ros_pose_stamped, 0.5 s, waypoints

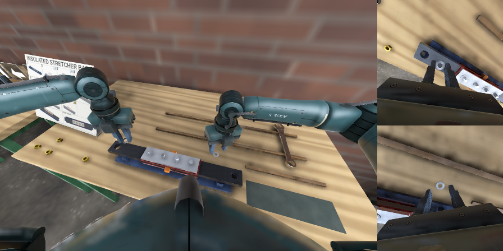R 384 -111 42, 0 0 -100, 26 -97 0, 42. L 389 229 99, 0 0 -100, 6 -100 0, 22. Base. Head 0 46. Camera 110 0 453, 70 0 -72, 0 -100 0
right_pose: {position: {x: 0.3837, y: -0.1114, z: 0.0417}, orientation: {x: -0.992, y: -0.130, z: 0.000, w: 0.002}}
right_gripper: {position: 0.0418}
left_pose: {position: {x: 0.3889, y: 0.2291, z: 0.0991}, orientation: {x: -1.000, y: -0.028, z: 0.002, w: 0.001}}
left_gripper: {position: 0.0224}
base: {forward: 0.0000, left: 0.0000, turn_left: 0.000}
head: {pan: 0.002, tilt: 0.801}

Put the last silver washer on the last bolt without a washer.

right_pose: {position: {x: 0.3839, y: -0.1111, z: 0.0421}, orientation: {x: -0.992, y: -0.130, z: -0.001, w: 0.002}}
left_pose: {position: {x: 0.3667, y: 0.1141, z: 0.1016}, orientation: {x: -1.000, y: -0.025, z: 0.002, w: -0.001}}
left_gripper: {position: 0.0001}
base: {forward: -0.0002, left: 0.0000, turn_left: 0.000}
